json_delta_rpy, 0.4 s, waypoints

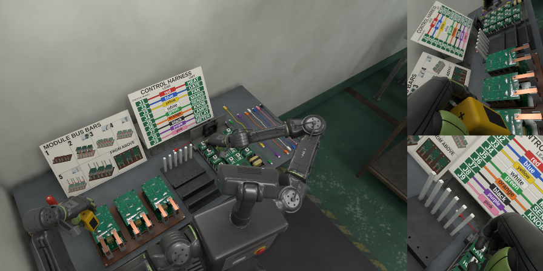R 448 -134 173, 9 4 -100, 90 43 10, 9, tips 17 30 106, 18 64 108, 6 43 74, -10 40 66, -22 39 59. L 279 465 315, 0 -2 -100, -63 78 -1, 35, tips 16 -21 124, 22 -72 126, 4 -72 125, -12 -64 121, -27 -66 109. Base. Camera -271 324 1339, 55 -31 -78, -43 -90 5

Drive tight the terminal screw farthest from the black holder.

{"right": {"position": {"x": 0.1, "y": -0.2, "z": 0.0}, "rotation": {"roll": 0.1, "pitch": 0.0, "yaw": 0.0}, "grip": 0.09, "thumb": {"thumb_x": 0.1, "thumb_y": -0.3, "thumb_z": -0.4}, "index": {"index_x": -0.6, "index_y": -0.5, "index_z": -0.4}, "middle": {"middle_x": 0.0, "middle_y": 0.1, "middle_z": 0.0}, "ring": {"ring_x": 0.0, "ring_y": 0.0, "ring_z": 0.2}, "little": {"little_x": 0.1, "little_y": 0.2, "little_z": -0.7}}, "left": {"position": {"x": -0.2, "y": -0.1, "z": -1.7}, "rotation": {"roll": -0.2, "pitch": 0.1, "yaw": 0.0}, "grip": 0.22, "thumb": {"thumb_x": 4.7, "thumb_y": -41.1, "thumb_z": -17.1}, "index": {"index_x": -1.7, "index_y": 26.8, "index_z": -9.1}, "middle": {"middle_x": 0.2, "middle_y": 15.3, "middle_z": -5.5}, "ring": {"ring_x": 0.0, "ring_y": 0.1, "ring_z": 0.0}, "little": {"little_x": -0.1, "little_y": -1.4, "little_z": 0.0}}, "base": {"forward": 0.2, "left": -0.5, "turn_left": 0.0}}
